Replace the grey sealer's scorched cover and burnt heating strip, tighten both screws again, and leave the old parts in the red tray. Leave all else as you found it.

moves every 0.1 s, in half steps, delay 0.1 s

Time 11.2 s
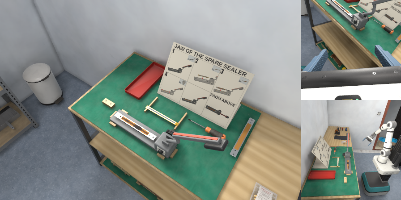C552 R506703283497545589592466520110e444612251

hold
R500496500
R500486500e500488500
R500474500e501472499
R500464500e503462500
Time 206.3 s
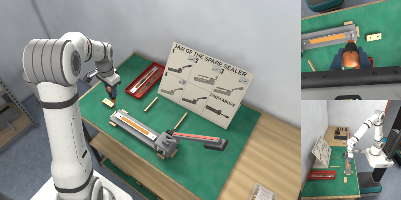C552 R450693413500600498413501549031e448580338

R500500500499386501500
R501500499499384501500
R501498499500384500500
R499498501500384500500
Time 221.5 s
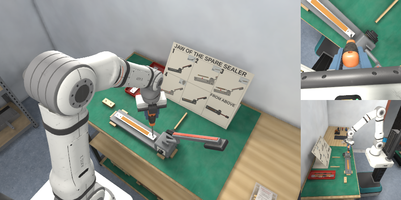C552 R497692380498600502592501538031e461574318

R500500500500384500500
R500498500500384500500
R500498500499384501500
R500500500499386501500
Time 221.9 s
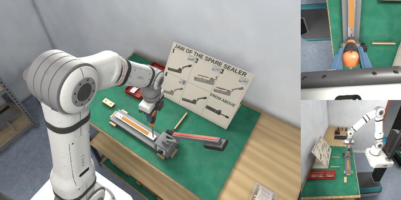C552 R497692381498600500530500595031e461574319

R500500500499386501500
R500500500499384501500
R500500500500384500500
R500500500500384500500
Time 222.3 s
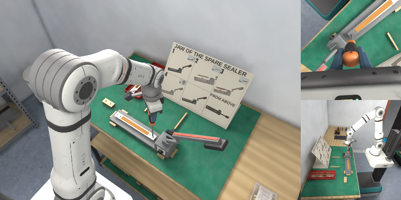C552 R497692381498600498438501578031e462574320

R499498499499384501500
R500498500499386501500
R501500499500386500500
R501500499500384500500
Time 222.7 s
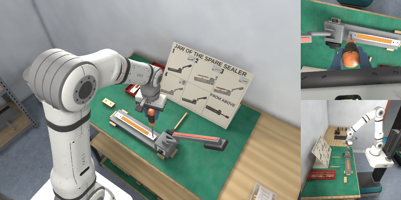C552 R497692381500600497401500514031e461574319

R500498500500384500500
R500498500499386499500
R499500499499386499500
R499500499499384501500
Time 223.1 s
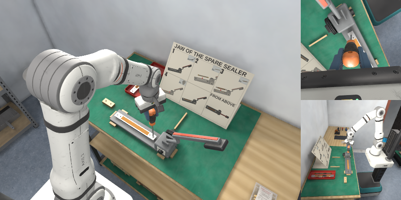C552 R497692380503600498425501434031e460574319

R500500500499392501500
R501508501500432500500
R500514500500484500500
R500510500500544500500
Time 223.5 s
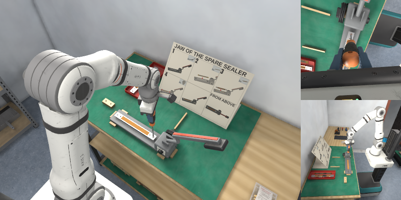C552 R497693380503600500478500402031e461574319

R500506500501592499500
R500506500501614499500
R500506500503616500500
R500506500501616501500
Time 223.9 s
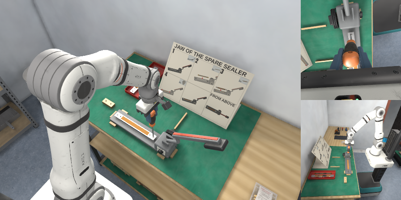C552 R497694380503600498422501437031e461574320

R500506500500618500500
R499506501500618500500
R499506499503618500500
R499506499503618500500
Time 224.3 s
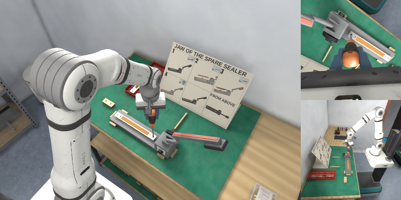C552 R497694381501600497402502518031e462574321

R500506500501618501500
R500506500501618501500
R499506499501618501500
R497506500503618500500
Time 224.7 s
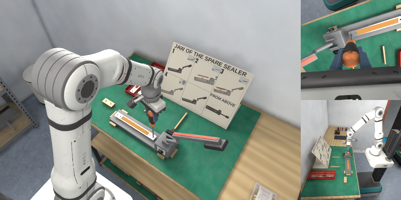C552 R497694380499600498451501587031e462574320

R497506500501616501500
R499506501501616501500
R499506501501618501500
R497506500503618500500
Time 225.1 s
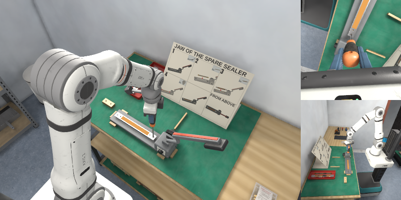C552 R497694380498600500534501594031e462574320

R497506500503618500500
R499506501503618500500
R499506501501618501500
R499506501503618500500
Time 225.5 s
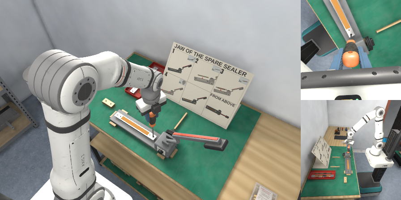C552 R497694380499600502594500534031e461574319

R500506500503608500500
R500506500503568500500
R499506501501526501500
hold
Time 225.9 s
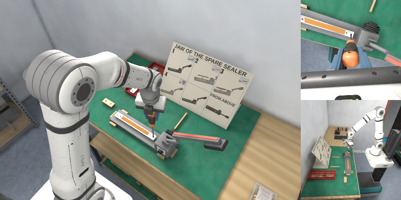C552 R497694380501600502596500473031e461574318

hold
R500496500501502501500
R500490500501494501500
R499488501501452501500
